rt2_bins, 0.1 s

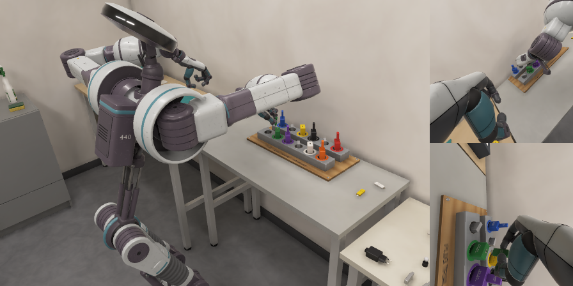R 774 95 150, 44 -54 -72, 80 60 4, 4, tips 25 39 133, 27 72 136, 9 56 79. L 532 396 326, 0 1 -100, -97 26 0, 15, tips 24 -33 133, 26 -82 135, 9 -55 92. Base. Camera -432 -1093 1008, 49 72 -50, 79 -61 -9

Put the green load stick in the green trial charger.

0 130 129 126 125 125 134 255 128 126 128 128 130 128 128 128 127 128 128 128 128 128 128 222 128 128 128 128 128 128 128 128 128 128 128 128
